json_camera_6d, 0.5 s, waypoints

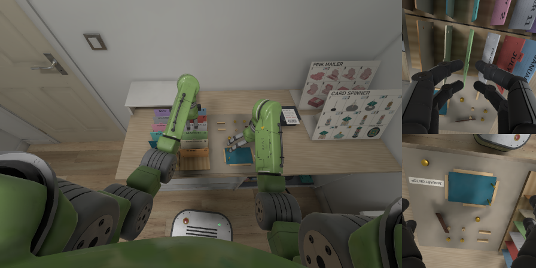R 224 53 756, 0 51 86, -99 14 -9, 126, tips 18 -91 136, 18 91 136, -18 91 136, -18 -91 136. L -48 -52 810, 0 51 86, -16 -85 51, 16, tips 18 16 146, 18 -16 147, -18 -16 147, -18 16 147. Base. Camera 851, 0 -52 -86
{"right": {"position": [0.224, 0.053, 0.756], "rotation": [0.167, 0.847, -0.505, -0.986, 0.143, -0.086], "gripper": 0.126, "thumb": [0.018, -0.091, 0.136], "index": [0.018, 0.091, 0.136], "middle": [-0.018, 0.091, 0.136], "ring": [-0.018, -0.091, 0.136]}, "left": {"position": [-0.048, -0.052, 0.810], "rotation": [-0.987, 0.141, -0.082, -0.163, -0.845, 0.508], "gripper": 0.016, "thumb": [0.018, 0.016, 0.146], "index": [0.018, -0.016, 0.147], "middle": [-0.018, -0.016, 0.147], "ring": [-0.018, 0.016, 0.147]}, "base": [0.000, 0.000, 0.000]}

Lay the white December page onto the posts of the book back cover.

{"right": {"position": [0.224, 0.052, 0.757], "rotation": [0.167, 0.847, -0.505, -0.986, 0.143, -0.086], "gripper": 0.126, "thumb": [0.018, -0.091, 0.135], "index": [0.018, 0.091, 0.136], "middle": [-0.018, 0.091, 0.136], "ring": [-0.018, -0.091, 0.136]}, "left": {"position": [-0.049, -0.052, 0.810], "rotation": [-0.987, 0.141, -0.082, -0.163, -0.845, 0.508], "gripper": 0.016, "thumb": [0.018, 0.016, 0.146], "index": [0.018, -0.016, 0.147], "middle": [-0.018, -0.016, 0.147], "ring": [-0.018, 0.016, 0.147]}, "base": [0.044, 0.074, -0.127]}
